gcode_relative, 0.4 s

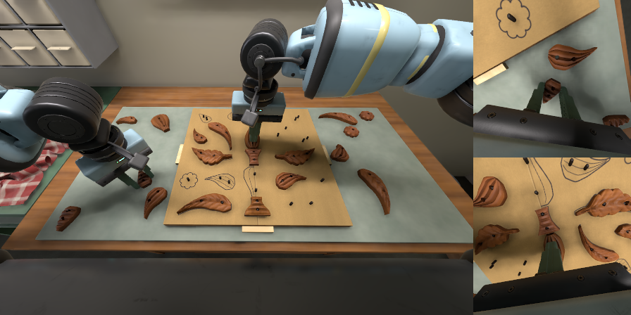R 514 -47 66, 0 0 -100, 5 100 0, 0. L 404 239 30, 0 -1 -100, -77 64 0, 30. Base. Head 0 55. Camera 220 0 386, 57 0 -82, 0 -100 0

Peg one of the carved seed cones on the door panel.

T1 G91 G1 X0.2 Y0.1 Z4.6
T2 G91 G1 X0.0 Y0.0 Z0.0 A0.0 B0.0 C0.0 S0.2
